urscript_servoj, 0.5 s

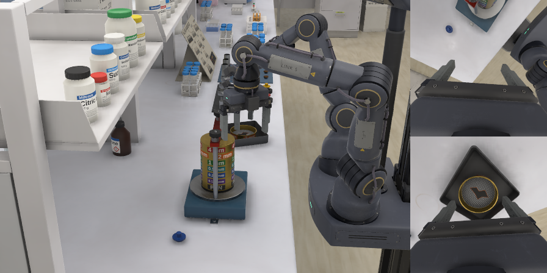R joints -3 21 -31 100 -9 53 3, 417 -395 72, 0 0 -100, -42 -91 0, 110. L joints 28 6 42 77 -24 102 -51, 396 279 338, 0 0 -100, -88 -48 0, 110. Torso joints 534. Base. Camera 366 1584 937, 10 -90 -43, -99 -10 -1
servoj([-0.0446, 0.3724, -0.5465, 1.7413, -0.1521, 0.9246, 0.0548]) # right
rq_move(0) # right
servoj([0.4853, 0.1108, 0.7383, 1.3457, -0.4242, 1.7817, -0.8916]) # left
rq_move(0) # left
set_torso([0.534])
set_base([0.000, 0.000, 0.0000])

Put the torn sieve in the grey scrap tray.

servoj([-0.1320, 0.1891, -0.5625, 1.7398, -0.2439, 1.1090, 0.1085]) # right
servoj([0.4845, 0.1130, 0.7386, 1.3442, -0.4255, 1.7821, -0.8909]) # left
set_base([0.000, 0.000, -0.0002])
